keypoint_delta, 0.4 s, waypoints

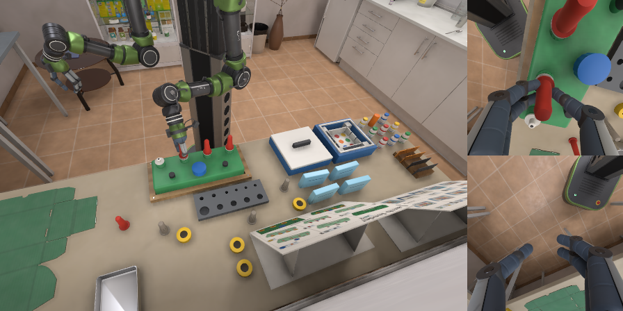R -712 602 855, 0 100 0, 99 0 -14, 37, tips 0 -28 146, 12 27 147, -12 26 147. L -183 690 576, 0 100 0, 47 0 -89, 15, tips 0 17 146, 12 -16 147, -12 -14 146. Base. Camera 814, 3 78 63, 100 -4 0

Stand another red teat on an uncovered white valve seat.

R500500500495500501504500499t500499500i500500500m500500500 L500507501493499512506499486t500493497i500509497m500505498 B500500500
